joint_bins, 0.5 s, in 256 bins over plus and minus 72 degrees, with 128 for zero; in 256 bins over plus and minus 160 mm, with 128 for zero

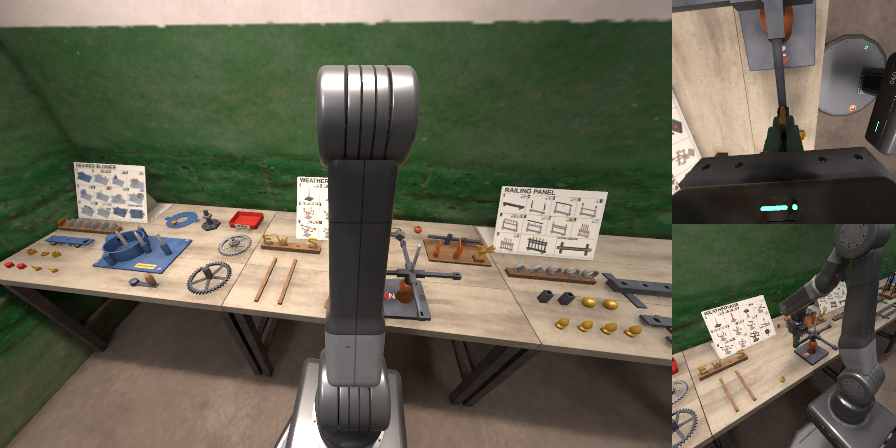R joints -7 23 109 -1 48 -86, 427 -27 176, 1 -2 -100, -100 -7 0, 5. Torso joints 421. Base. Head 7 38. Camera -83 11 736, 79 10 -61, 12 -99 0

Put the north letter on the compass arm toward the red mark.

128 128 128 128 128 128 54 128 128 128 128 128 128
